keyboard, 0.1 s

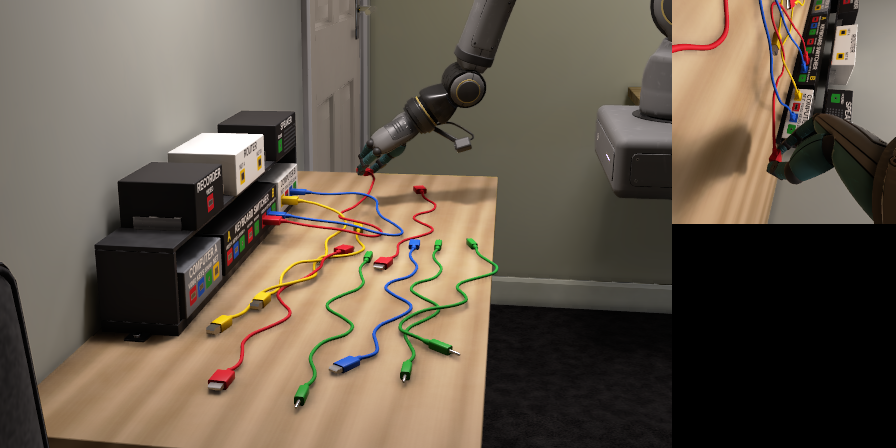R 52 348 1555, -42 74 53, -78 0 -62, 6, tips 13 26 104, 13 53 106, 6 38 53. Base. Camera 1165, 0 28 96, 100 1 0

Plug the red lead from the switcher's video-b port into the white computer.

> d5 f1 s8 q4 x6 thumb 0 2 -1 index 0 -2 -1
